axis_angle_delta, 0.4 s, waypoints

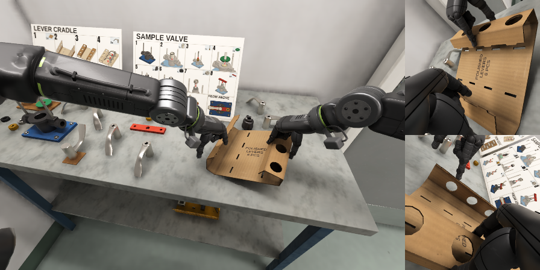R 517 -123 974, 2 3 -100, 48 88 4, 38, tips 21 4 106, 11 70 108, 5 38 53, -8 36 47, -18 35 43. L 476 55 974, 2 -2 -100, -68 74 -2, 52, tips 13 5 105, 12 -83 106, 5 -37 63, -8 -34 56, -18 -33 50. Base. Camera 135 16 1348, 71 14 -69, 20 -98 0

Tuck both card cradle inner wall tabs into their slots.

right position: -0.1 0.3 -0.4; rotation: 0.66 -0.08 0.75 2.0; gripper: 2.3; thumb: -0.1 0.8 0.0; index: 0.0 -0.2 0.0; middle: 0.0 0.0 0.0; ring: 0.0 0.0 0.0; little: 0.0 0.0 0.0
left position: -0.2 0.2 0.0; rotation: -0.31 -0.16 -0.94 2.1; gripper: 4.9; thumb: 0.0 -0.3 -0.2; index: 0.0 0.1 0.0; middle: 0.0 0.0 0.0; ring: 0.0 0.0 0.0; little: 0.0 0.0 -0.1
base: 0.0 0.0 0.0
